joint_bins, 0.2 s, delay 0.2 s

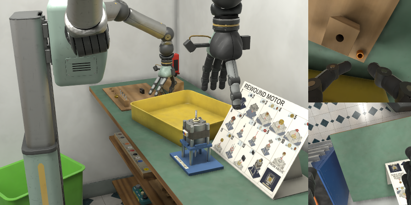R joints 8 133 -14 105 -73 40 13, 362 -559 1229, 0 0 -100, 0 100 0, 126, tips 0 -75 145, 23 74 147, 0 74 147, -23 74 147. L joints 89 62 -124 62 -58 16 -57, 506 601 867, 1 -1 -100, 87 49 0, 23, tips 0 21 145, 23 -102 129, 0 -20 147, -23 -102 129. Torso joints 815. Base. Camera 13 -1437 1528, 19 93 -32, 98 -21 -3

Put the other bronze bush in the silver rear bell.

128 128 128 128 128 128 128 255 128 128 128 128 128 128 128 128 128 128 128 128 128 128 128 128 128 128 128 49 128 128 128 128 128 128 128 128 128 128 128 128 128 128 128 128
